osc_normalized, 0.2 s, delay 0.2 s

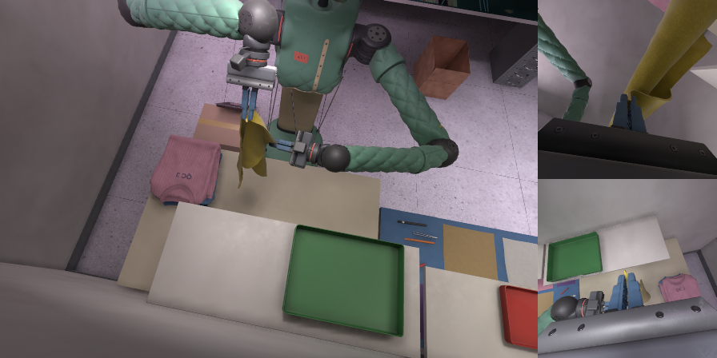R 749 -141 819, 61 1 -79, 1 -100 0, 4. L 692 -74 597, -14 -98 -16, 94 -8 -32, 3. Camera 1160 -26 1434, -38 -4 -93, -20 98 4

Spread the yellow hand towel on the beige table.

[0.017, 0.024, -0.040, 0.003, 0.008, -0.053, 1.00, 0.025, 0.083, -0.009, 0.092, -0.028, 0.000, 1.00]
